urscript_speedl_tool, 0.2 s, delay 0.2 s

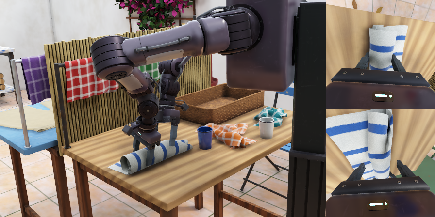R -29 524 1278, -15 91 -39, 66 -20 -72, 94. L -102 545 1202, -18 96 20, -65 -27 71, 61. Camera 583, -2 29 96, 100 5 0

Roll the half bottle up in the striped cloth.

speedl(in_tool([-0.001, -0.004, -0.002, 0.43, 0.01, -0.17]), a=5) # right
rq_move(37) # right
speedl(in_tool([0.000, 0.021, 0.001, 0.55, 0.00, 0.00]), a=5) # left
rq_move(135) # left
